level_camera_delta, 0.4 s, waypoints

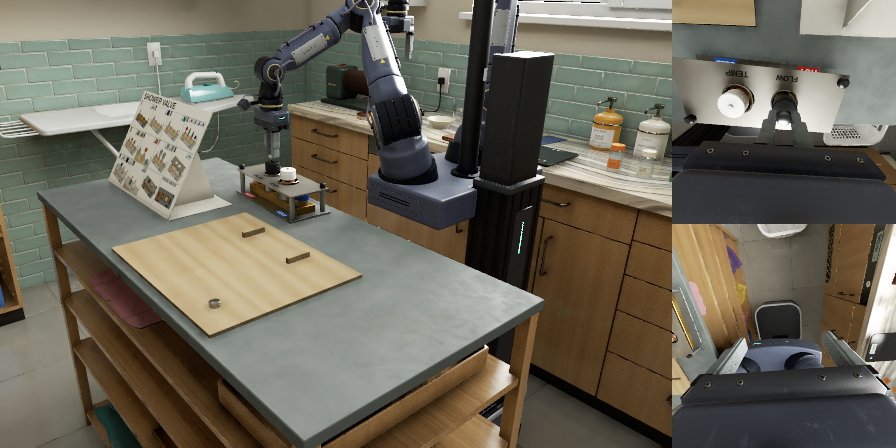R 189 197 1863, 0 100 0, 76 0 65, 110. L -173 425 1542, 0 100 1, -60 -1 80, 21. Base. Camera 563, 0 38 92, 100 -1 0

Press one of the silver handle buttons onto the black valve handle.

R500500500 L499501500500500500490 B500500500
